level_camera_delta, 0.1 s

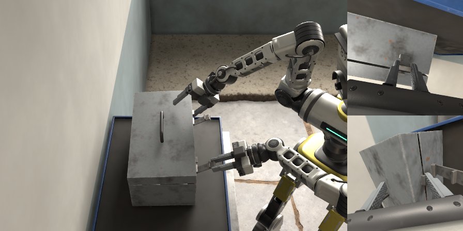R 32 994 994, -67 74 -1, 74 67 2, 87. L 129 1049 771, -93 37 -2, 2 0 -100, 26. Camera 1163, -1 72 69, 100 1 0

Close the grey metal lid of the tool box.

R500505500500500500499 L502502501500500499496
